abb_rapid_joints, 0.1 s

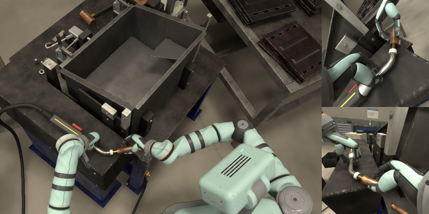R joints 95 12 -84 94 43 -63 145, 446 248 805, -11 65 -76, 98 18 1, 12, tips 12 26 104, 17 50 105, 3 51 104. L joints 17 55 15 113 106 -98 6, 473 366 801, 0 0 -100, -74 67 0, 8, tips 13 -27 104, 18 -47 105, 4 -48 105. Torso joints 138. Camera 36 332 1982, 44 -19 -88, -16 -98 14
T_ROB_R: MoveAbsJ [94.7,12.5,-84.5,94.4,42.9,-63.3,144.9], vmax, fine, tool0;
T_ROB_R: g_MoveTo 12.1;
T_ROB_R: Set_thumb [11.8,25.9,104.2];
T_ROB_R: Set_index [17.3,49.8,104.8];
T_ROB_R: Set_middle [3.0,51.3,104.5];
T_ROB_L: MoveAbsJ [16.8,55.1,15.4,112.6,105.6,-98.3,6.3], vmax, fine, tool0;
T_ROB_L: g_MoveTo 8.2;
T_ROB_L: Set_thumb [13.2,-26.9,103.7];
T_ROB_L: Set_index [18.2,-47.4,105.3];
T_ROB_L: Set_middle [4.3,-48.0,105.1];
Set_torso [138.5];

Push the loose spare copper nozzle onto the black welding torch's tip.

T_ROB_R: MoveAbsJ [94.7,12.2,-84.5,94.1,42.7,-63.1,144.9], vmax, fine, tool0;
T_ROB_R: g_MoveTo 13.9;
T_ROB_R: Set_thumb [12.0,24.2,104.2];
T_ROB_R: Set_index [17.4,51.3,104.8];
T_ROB_R: Set_middle [3.3,52.7,104.3];
T_ROB_L: MoveAbsJ [16.9,55.1,15.2,112.8,105.6,-98.2,6.5], vmax, fine, tool0;
T_ROB_L: g_MoveTo 0.0;
T_ROB_L: Set_thumb [19.1,-64.2,82.0];
T_ROB_L: Set_index [15.6,-23.4,91.9];
T_ROB_L: Set_middle [4.1,-34.8,98.3];
